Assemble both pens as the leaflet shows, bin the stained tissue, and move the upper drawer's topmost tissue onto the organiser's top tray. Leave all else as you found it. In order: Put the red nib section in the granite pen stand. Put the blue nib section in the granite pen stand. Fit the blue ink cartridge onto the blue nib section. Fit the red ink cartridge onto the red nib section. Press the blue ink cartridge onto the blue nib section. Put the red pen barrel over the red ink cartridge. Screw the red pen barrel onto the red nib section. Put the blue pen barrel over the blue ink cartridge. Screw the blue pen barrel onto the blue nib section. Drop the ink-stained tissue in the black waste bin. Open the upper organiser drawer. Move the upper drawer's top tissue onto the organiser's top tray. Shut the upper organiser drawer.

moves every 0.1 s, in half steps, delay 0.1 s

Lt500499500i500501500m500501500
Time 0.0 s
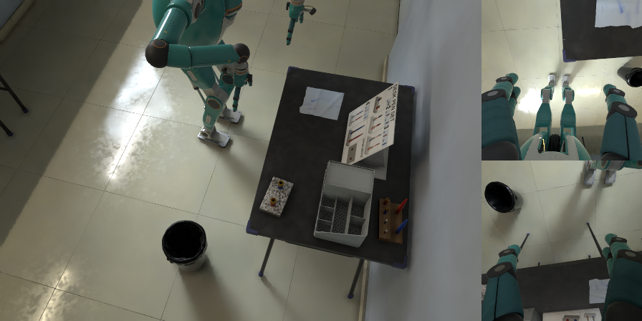C559 R494827534501600500537500593126t500425646i512574647m488574647e424749514 L553808609500600500464500407126t500575645i512426647m488426647e567750681

Lt500491500i500509500m500509500
Lt500488500i500512500m500512500
Lt500489500i500511500m500511500
Lt500492500i500511500m500511500
Lt500493500i500511500m500511500
Lt500494500i500511500m500511500
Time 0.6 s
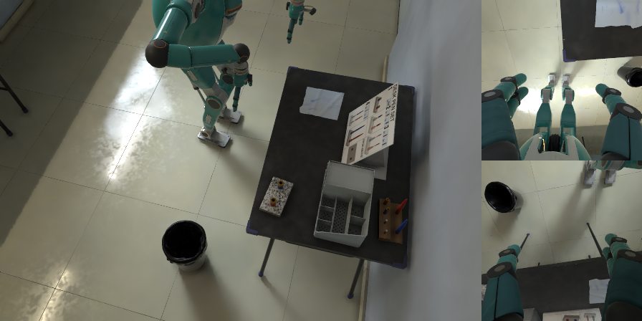C559 R494827534501600500537500593126t500425646i512574647m488574647e424749514 L553808609500600500464500407105t500562646i512440647m488440647e567750681

Lt500494500i500511500m500511500
Lt500494500i500511500m500511500
Lt500493500i500511500m500511500
Lt500492500i500511500m500511500
Lt500491500i500512500m500512500
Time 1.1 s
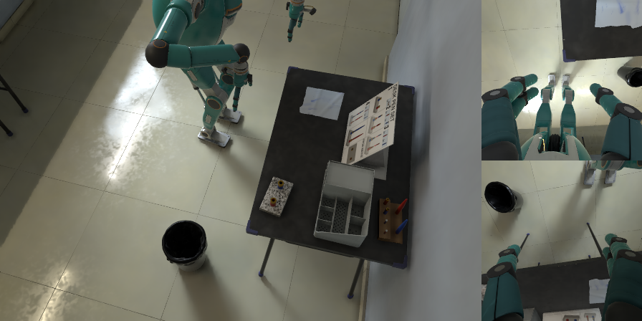C559 R494827534501600500537500593126t500425646i512574647m488574647e424749514 L553808609500600500464500407076t500551646i512458647m488458647e567750681

Lt500491500i500512500m500512500
Lt500491500i500512500m500512500
Lt500491500i500513500m500513500
Lt500489500i500512500m500512500
Lt500488500i500506500m500506500
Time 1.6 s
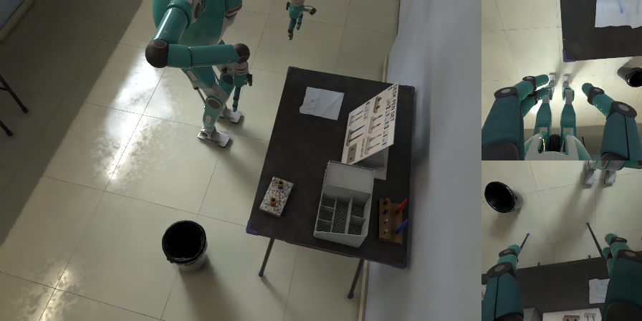C559 R494827534501600500537500593126t500425646i512574647m488574647e424749514 L553808609500600500464500407048t500539646i512474647m488474647e567750681

Lt500487499i500504499m500504499
Lt500487499
Lt500494498i500506498m500506498
Lt500497500i500501500m500501500
Lt500496499i500502500m500502500
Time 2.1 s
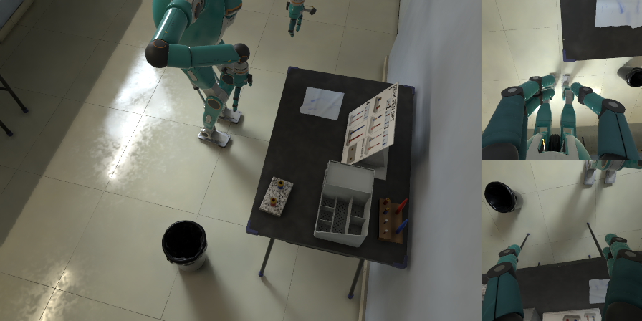C559 R494827534501600500537500593126t500425646i512574647m488574647e424749514 L553808609500600500464500407021t500521645i512483646m488483646e567750681

Lt500488497i500507498m500507498
Lt500499500i500501500m500501500
Lt500502501i500497501m500497501
hold
Lt500502501
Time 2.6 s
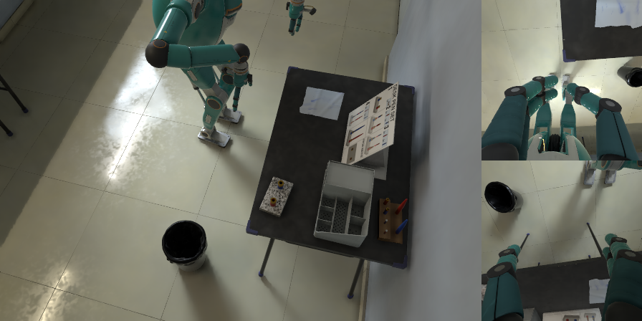C559 R494827534501600500537500593126t500425646i512574647m488574647e424749514 L553808609500600500464500407015t500517644i512485646m488485646e567750681

hold
hold
B501500499
B504497494
B510491485
B516485475
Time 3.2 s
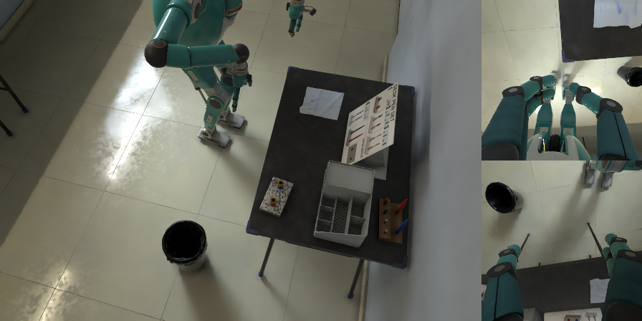C559 R493826531501600500539500592126t500425646i512574647m488574647e423749513 L553808605500600499462499408020t500519645i512482647m488482647e569750677

B523480466
B528475458
B532470450
B536467444
B539464440
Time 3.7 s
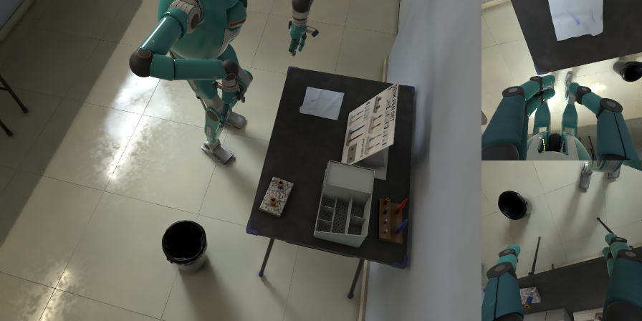C559 R482827509501600500552500585126t500425646i512574647m488574647e412749503 L552808574500600500449500414020t500519645i512482647m488482647e577750648

B540462438
B540462437
B539463438
B538464440
B536466444
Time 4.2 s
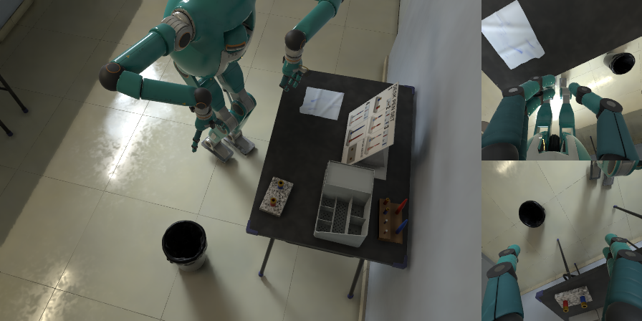C559 R456827475501600500572500569126t500425646i512574647m488574647e384749487 L540808519500600500428500430020t500519645i512482647m488482647e583750580

B533470449
B528474456
B523479464
B518484473
B511490483
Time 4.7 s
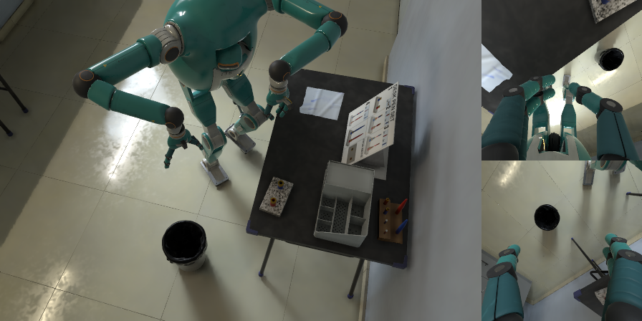C559 R437827459501600500582500558126t500425646i512574647m488574647e369749482 L527808491500600500419500441020t500519645i512482647m488482647e579750547

B505496492
B507499492
B516498481
B529495466
B542492452
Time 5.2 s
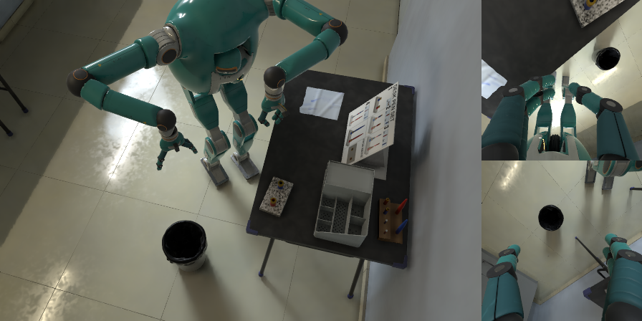C559 R431826456501600499585500553126t500425646i512574647m488574647e364749481 L523807482500600499416499446020t500519645i512482647m488482647e577749534

B551489441
B557487434
B560486430
B561486428
B559487431
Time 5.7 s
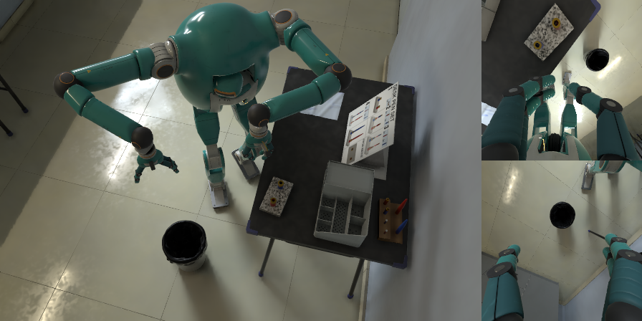C559 R410827436500600499596500528126t500425646i512574647m488574647e351749479 L505808437500600500404500471020t500519645i512482647m488482647e570750471

B554488436
B547490445
B537493456
B525495470
B512498484
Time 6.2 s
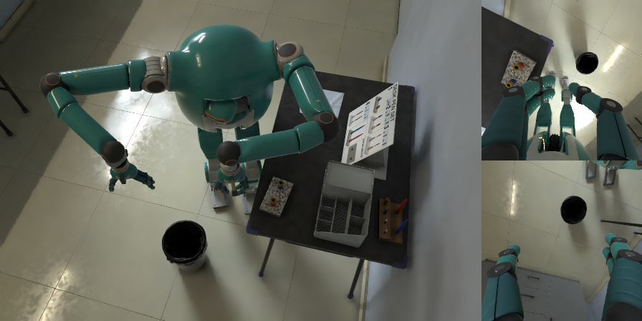C559 R392827427500600500599500510126t500425646i512574647m488574647e343749480 L485808410500600500401500489020t500519645i512482647m488482647e558750435

hold
hold
hold
hold
hold
